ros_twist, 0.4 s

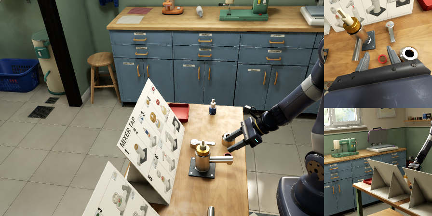R 337 -190 875, 77 0 -64, 0 -100 0, 52. Camera 501 655 1649, 9 -81 -58, -100 -7 -6

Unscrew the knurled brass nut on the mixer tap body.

twist: {linear: {x: 0.035, y: 0.025, z: 0.109}, angular: {x: 0.04, y: 0.34, z: -0.02}}
gripper: {position: 0.070}
